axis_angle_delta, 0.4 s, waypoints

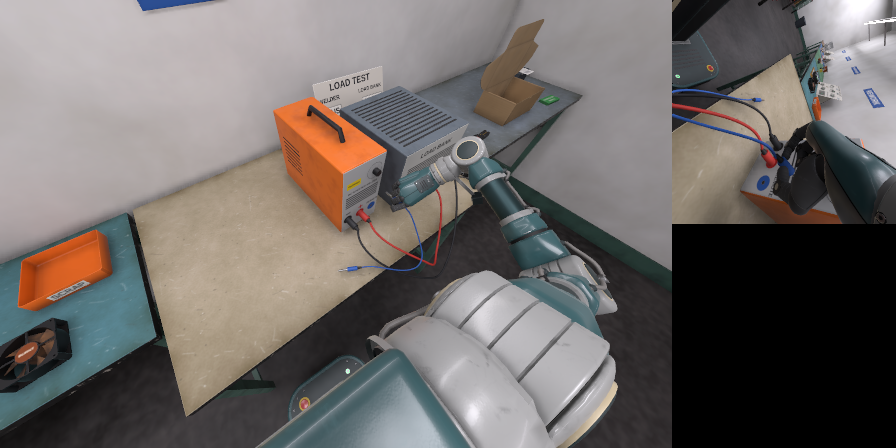R 392 -434 156, 50 6 -86, -11 99 1, 2, tips 17 34 106, 19 57 108, 6 45 63, -10 43 56, -22 41 51. Base. Head -32 55. Camera 113 -45 678, 49 -30 -82, -53 -85 0

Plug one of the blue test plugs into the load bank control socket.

position: 1.7 -9.1 -2.4; rotation: -0.66 -0.51 -0.55 0.4; gripper: 0.0; thumb: 0.1 0.6 -0.4; index: 0.0 -0.7 -0.4; middle: 0.0 0.0 0.0; ring: 0.0 0.0 0.0; little: 0.0 0.0 0.0
base: 0.0 0.0 0.0
